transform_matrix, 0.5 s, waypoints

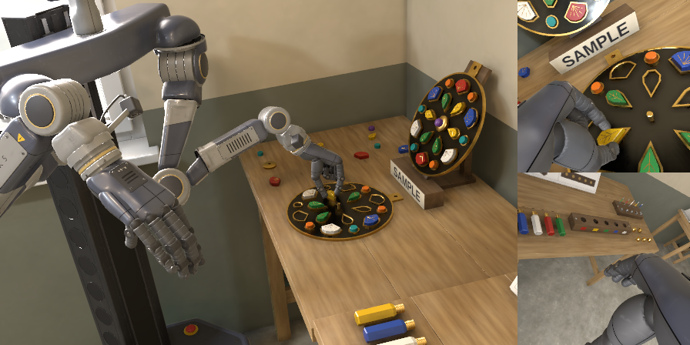R 477 -351 314, 0 0 -100, 100 0 0, 96, tips 15 -12 123, 21 106 124, 4 106 125, -13 107 122, -28 104 102. L 402 312 22, 14 -14 -98, -72 -69 0, 7, tips 16 -31 125, 16 -62 126, 7 -45 62, -10 -43 56, -22 -42 51. Base. Camera 969 -790 752, -51 72 -47, 84 52 -12
right matrix: 0.000 1.000 -0.002 0.477 1.000 0.000 0.004 -0.351 0.004 -0.002 -1.000 0.314; gripper: 0.096; thumb: 0.015 -0.012 0.123; index: 0.021 0.106 0.124; middle: 0.004 0.106 0.125; ring: -0.013 0.107 0.122; little: -0.028 0.104 0.102
left matrix: 0.679 -0.721 0.137 0.402 -0.708 -0.692 -0.139 0.312 0.195 -0.003 -0.981 0.022; gripper: 0.007; thumb: 0.016 -0.031 0.125; index: 0.016 -0.062 0.126; middle: 0.007 -0.045 0.062; ring: -0.010 -0.043 0.056; little: -0.022 -0.042 0.051
base: 0.000 0.000 0.000

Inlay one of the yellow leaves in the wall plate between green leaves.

right matrix: 0.000 1.000 -0.001 0.478 1.000 0.000 0.003 -0.350 0.003 -0.001 -1.000 0.314
left matrix: 0.680 -0.721 0.133 0.402 -0.707 -0.693 -0.141 0.312 0.194 0.001 -0.981 0.020; gripper: 0.019; thumb: 0.015 -0.024 0.124; index: 0.015 -0.070 0.125; middle: 0.007 -0.044 0.068; ring: -0.010 -0.041 0.062; little: -0.021 -0.040 0.055
base: 0.000 0.000 -0.001
